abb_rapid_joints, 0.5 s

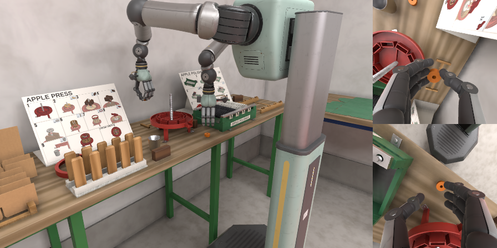R joints 87 5 -114 112 -68 -11 66, 349 9 79, -1 -1 -100, -63 78 0, 40, tips 0 -31 145, 23 27 147, 0 27 146, -23 27 147. L joints 102 23 -117 72 -72 17 -26, 634 200 194, -1 1 -100, 97 26 0, 19, tips 0 18 145, 23 -11 144, 0 -18 146, -23 -17 146. Torso joints 832. Base. Camera -423 928 499, 67 -66 -34, -70 -71 -1
T_ROB_R: MoveAbsJ [87.5,5.3,-114.1,112.0,-68.5,-11.0,66.3], vmax, fine, tool0;
T_ROB_R: g_MoveTo 40.2;
T_ROB_R: Set_thumb [0.0,-31.0,144.7];
T_ROB_R: Set_index [23.0,26.8,146.6];
T_ROB_R: Set_middle [0.0,26.9,146.3];
T_ROB_R: Set_ring [-23.0,27.2,146.5];
T_ROB_L: MoveAbsJ [101.7,23.0,-117.2,71.9,-72.1,16.8,-26.1], vmax, fine, tool0;
T_ROB_L: g_MoveTo 18.6;
T_ROB_L: Set_thumb [0.0,18.1,144.8];
T_ROB_L: Set_index [23.0,-11.4,144.0];
T_ROB_L: Set_middle [0.0,-18.2,146.2];
T_ROB_L: Set_ring [-23.0,-16.7,145.6];
Set_torso [831.6];
Set_base [0.0,0.0,0.0];

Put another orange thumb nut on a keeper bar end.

T_ROB_R: MoveAbsJ [85.9,0.7,-114.9,107.2,-67.5,-11.1,60.3], vmax, fine, tool0;
T_ROB_R: g_MoveTo 40.7;
T_ROB_R: Set_thumb [0.0,-29.9,145.0];
T_ROB_R: Set_index [23.0,28.0,146.6];
T_ROB_R: Set_middle [0.0,28.5,146.4];
T_ROB_R: Set_ring [-23.0,28.5,146.4];
T_ROB_L: g_MoveTo 3.8;
T_ROB_L: Set_thumb [0.0,5.3,139.9];
T_ROB_L: Set_index [23.0,-11.6,143.8];
T_ROB_L: Set_middle [0.0,-8.1,142.6];
T_ROB_L: Set_ring [-23.0,-7.9,142.7];
